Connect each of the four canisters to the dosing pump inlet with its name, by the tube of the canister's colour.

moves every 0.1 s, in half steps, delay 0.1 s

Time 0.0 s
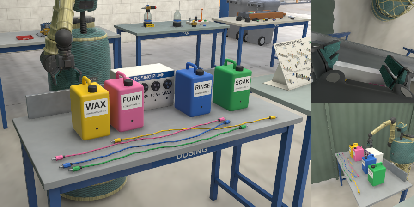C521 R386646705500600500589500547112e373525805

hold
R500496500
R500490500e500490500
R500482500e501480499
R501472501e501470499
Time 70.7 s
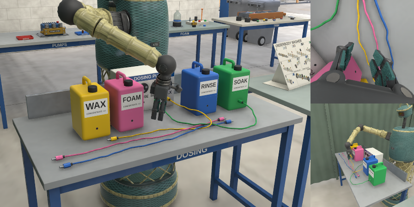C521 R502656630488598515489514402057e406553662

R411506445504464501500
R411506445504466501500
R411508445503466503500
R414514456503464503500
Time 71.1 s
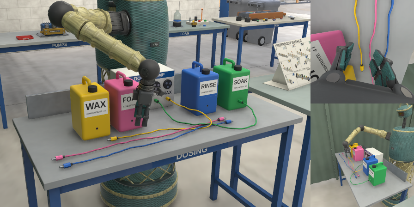C521 R481658615484598514518517403057e392557664

R421520472504464504500
R441528494503468503500
R463532514503474503500
R483522517501486501500
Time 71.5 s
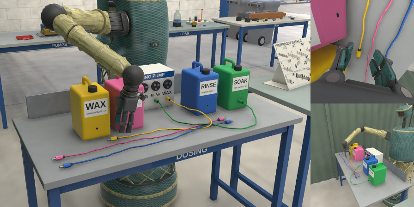C521 R465663611479597512542520411057e386560666

hold
hold
hold
hold
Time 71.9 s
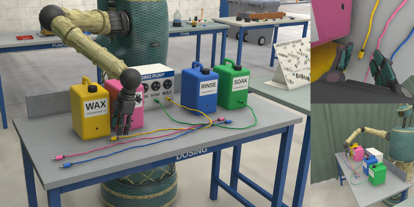C521 R464665612479597512545520413057e385560667

hold
hold
R501498504
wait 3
R500514506489498494470
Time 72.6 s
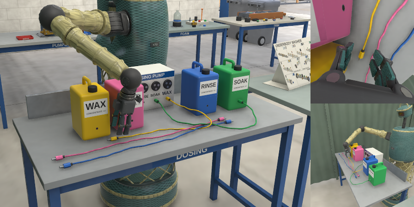C521 R464665612478597512545520413057e385560667

R500526508477498489500
R497530511475500489500
R499528510477500489500e462516516
R501526507487500493500e473518510
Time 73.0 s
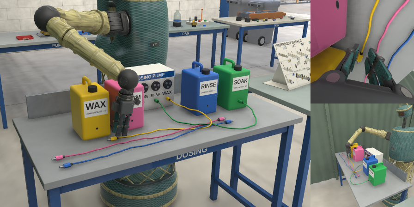C521 R464670614485599497546504411027e379561669

R501522504
R501514501
R501510501500500500496
R499506501
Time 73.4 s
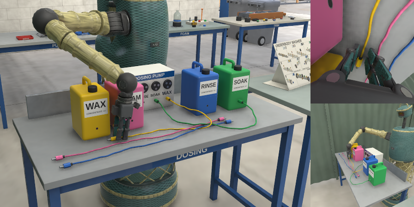C521 R464675614487599494546500411026e376564670

R499504501
R501502501
R501502501500500500478
hold
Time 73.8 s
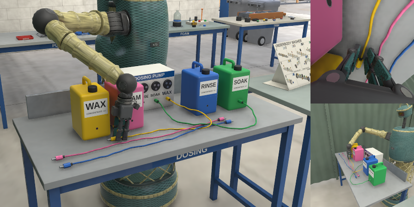C521 R464675615488599494546500411019e376564670

hold
hold
hold
hold
R504482496500514500500
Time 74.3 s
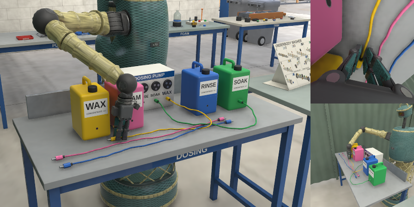C521 R464675615488599493546500411017e376564670

R506462492500530500500
R508450489500536500500
R508450489500536500500
R507452487500536500500
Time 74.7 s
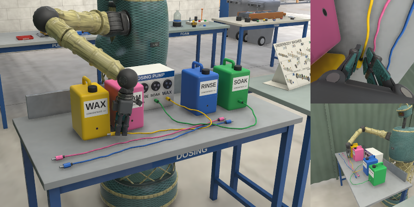C521 R465666612487599497523500403017e377561670

R504456484500536500500
R501462482499536501500
R497468477499538501500
R494476475500538500500
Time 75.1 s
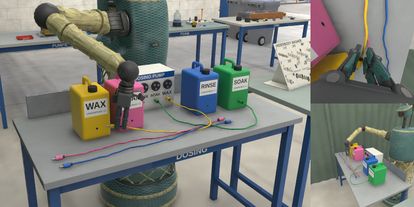C521 R465658608486599500495500400017e379558670

R490484470500536500500
R484492467500536500500
R482496465499536501500
R480500460499536501500
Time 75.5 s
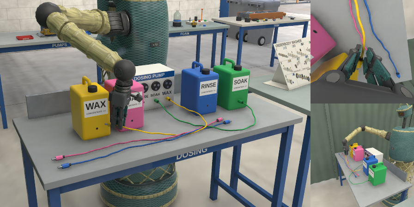C521 R463656602487599504471500404017e381558669

R479504459499538501500
R477508466499538501500
R477510475500536500500
R477514486500536500500
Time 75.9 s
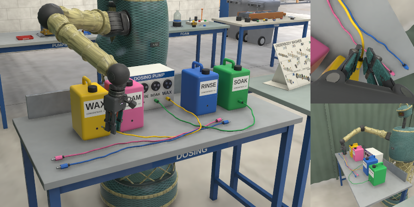C521 R458657594488599508446500416017e383559668

R479516496497536500500
R479518507497536500500
R479520518500536500500
R480522528500536500500
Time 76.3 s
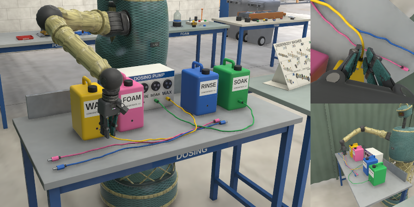C521 R453661593491599510425500434017e381561668

R484522530500532500500
R492512520500520500500
R497502508
hold
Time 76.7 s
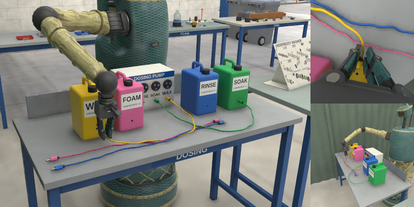C521 R450665598493599512414500450017e376562670

R501500501
R500500503
R490500510
R482498516
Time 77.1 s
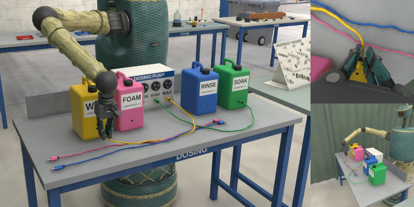C521 R449666598493599512414500450017e375562671

R483498517
R489498514
R494498511501500501500
R496498510
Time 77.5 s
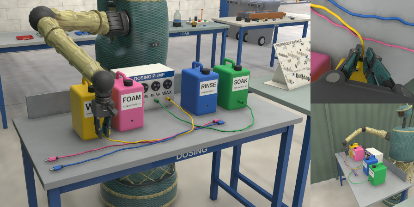C521 R446666601493599512414500449017e371562673

R496498510
R494500511
R494500514
R494500514
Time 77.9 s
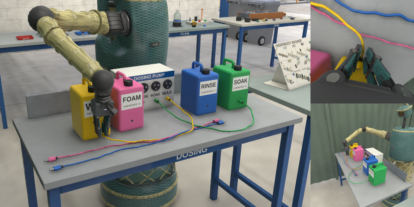C521 R446665603493599513414500450017e370562673

R494502514
R493502513500500503500
R496502513497500511500e500502500
R496502513492500520500e516490493
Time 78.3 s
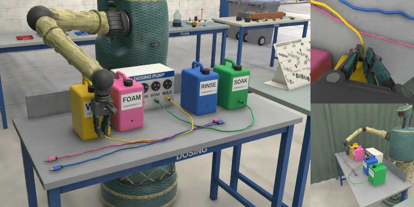C521 R445665604491599511414498449017e369562674

R499500513489500525500e524482490
R496500513490502521500e523482491
R493502513503502503500e499500501
R490502513516502482500
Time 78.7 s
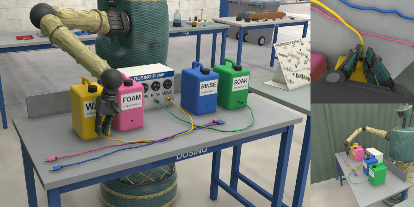C521 R445665605478598503415483450017e373559673

R489502511523502472500
R489502511521500470500
R492502511521498470500
R492502511517498475500
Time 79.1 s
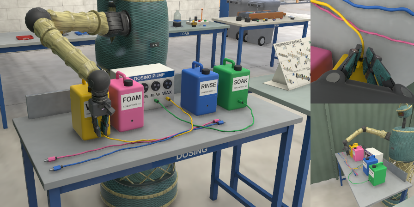C521 R444665605502598519414512450017e365565676

R494502514506498497500
R496502516493500521500
R499502516487498533500
R497502517486500534500
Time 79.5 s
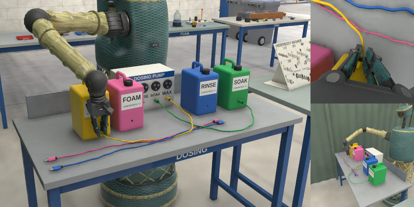C521 R444665605498599516414506449017e365565676

R494502517484502535500
R496502516487502533500
R496502513500500511500
R494502511510500490500
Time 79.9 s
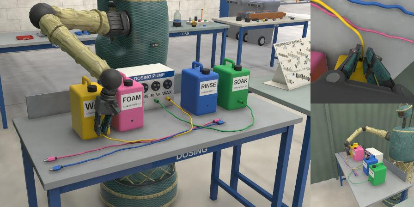C521 R444665606478597505415483450017e372559673

R490502513516502479500
R489502511516500479500
R492502511511500489500
R496502510506500497500
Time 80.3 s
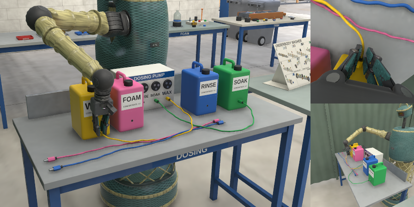C521 R444665607491599513414499450017e368562675

hold
hold
R500502503499500499500
R500500500497500497500
R501500499
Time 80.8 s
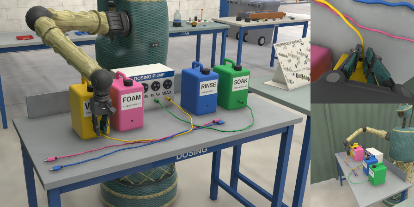C521 R443665607492599514414500450017e367563675

hold
R501502499
hold
R501498501500500500500
hold
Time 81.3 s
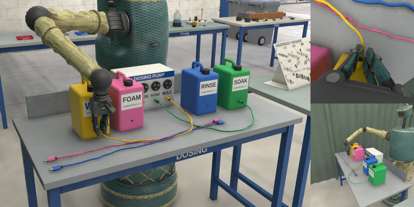C521 R443665607492599514414500450017e367563675

hold
hold
R503498500500500500512
hold
hold
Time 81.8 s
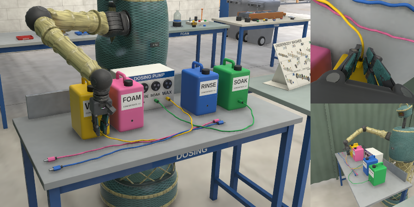C521 R444665607492599514414500449029e367563675

hold
hold
R500496500
R501490499497500500500
R504478496
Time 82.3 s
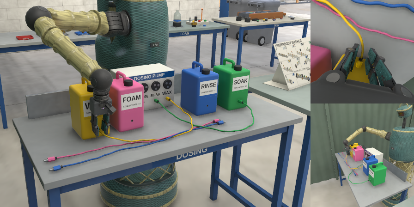C521 R444665606492599514414500449029e367563675

R507468490500500500527
R503466480500492500500
R493472473500484500500
R480482472500474500500
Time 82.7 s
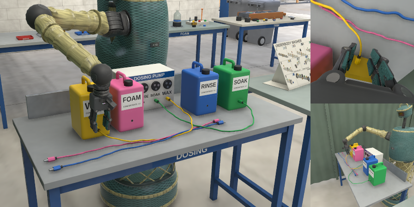C521 R444658602492599512417500444056e368560675

R470492468500466500500
R466500466500464500500
R465500468500462500500
R466500469500462500500
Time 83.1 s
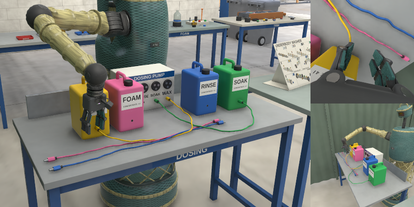C521 R436657595489599510435500424056e368561675

R466500469500462500500
R465500468499462501500
R465500468497462500500
R465500468499462499500
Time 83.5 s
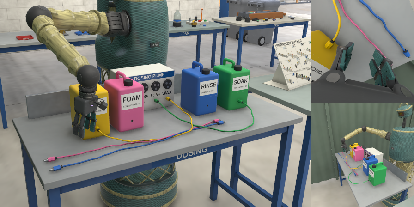C521 R430658588487599506456500410056e367562675

R466500469500462500500
R465500468500462500500
R466500469500464500500
R465498468499464501500
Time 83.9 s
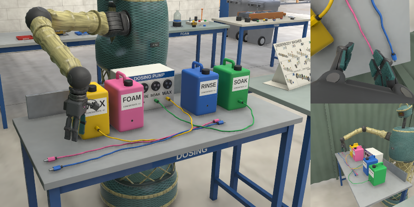C521 R421658580486599502487500401056e367564675

R465500468499462501500
R466502469500462500500
R466504469500462500500
R472508472500462500500
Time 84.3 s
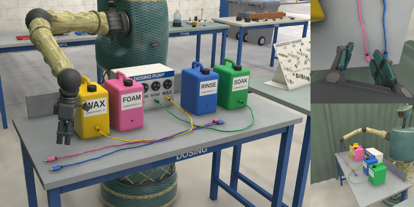C521 R413659572486599498515500401056e367566675

R477516477500462500500
R484522484500462500500
R492524492497464500500
R497516497497476500500
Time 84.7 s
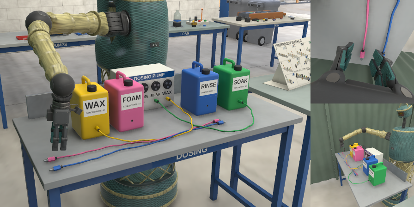C521 R410663568487599495540500408056e367568674

R500506503
hold
hold
hold
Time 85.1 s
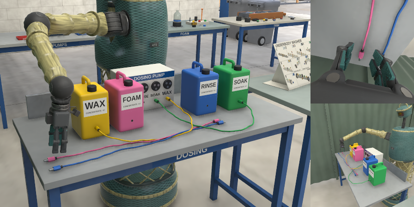C521 R409665568488599493546500411056e366568675

hold
hold
R504496504
R504496504
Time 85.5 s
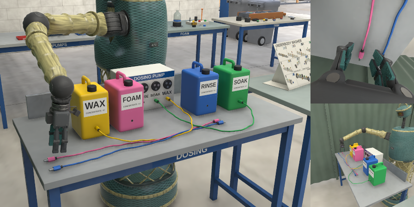C521 R409665568488599493546500411056e366568675

hold
hold
hold
R501516501500496500471
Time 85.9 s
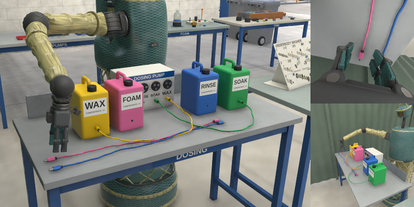C521 R409664568488599493546500411056e366568675

R503532500500492500500
R503536500500492500500
R501530499500494500500
R499526501
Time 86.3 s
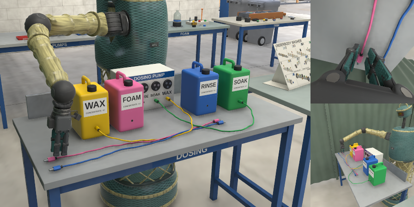C521 R410671568488599493551500414027e367570674

R499522501
R500514500
R500510500500500500496
R499508501
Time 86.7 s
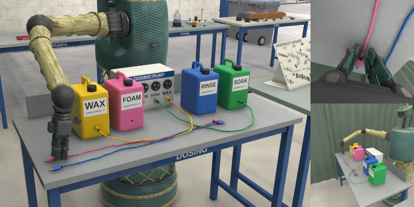C521 R410675568488599493551500414026e368572673

R499506501
hold
hold
R500500500500500500477
hold
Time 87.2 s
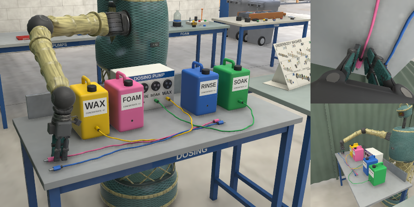C521 R410675568488599493551500414023e368572673

hold
hold
hold
hold
R501476501500498500500
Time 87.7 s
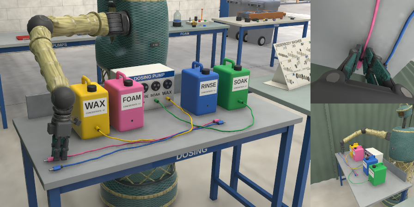C521 R410675568488599493551500414016e368572673

R501450501500494500500
R507422504500490500500
R520408508500488500500
R551418517501486501500
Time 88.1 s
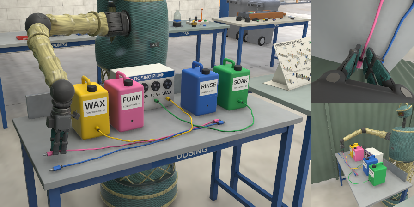C521 R410664568489599492556499417016e365567676

R582442528501484501500e507482499
R605464534501484501500
R610480537500486500500
R615486538500486500500
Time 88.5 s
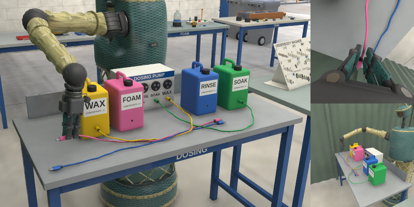C521 R427653574489599491565500424016e368562675

R612488538500486500500
R612488538500486500500
R608490537501488499500
R606492535501488499500
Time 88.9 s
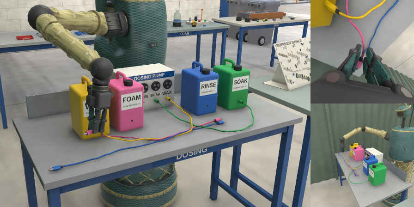C521 R448650581490599489572500430017e375559672

R602494534501486499500
R598496535500486497500
R588496534500488497500
R568500537501488499500
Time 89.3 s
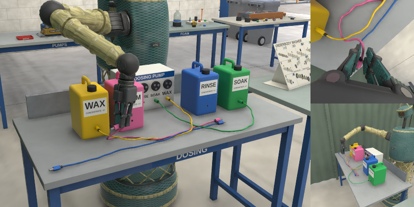C521 R471648590491599488578500438017e386556667

R551500540501490499500e514500494
R530500535501504499500
R510500527500520500500
R496502521500530500500
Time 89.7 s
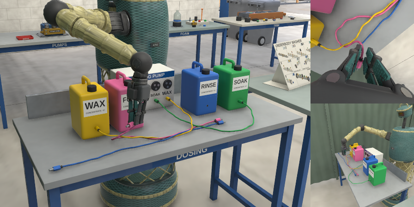C521 R483649598491599489579500439017e391554666

R492506520500536500500
R486506520501538499500
R480506523500538500500
R473506524500538500500
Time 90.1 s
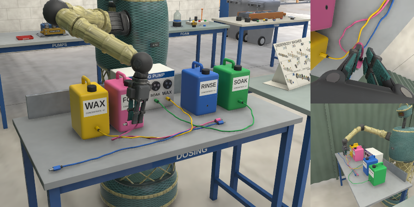C521 R480650602489599492560500420016e388554667

R472508523500538500500
R477508523500538500500
R482510521500538500500
R489510520501538501500
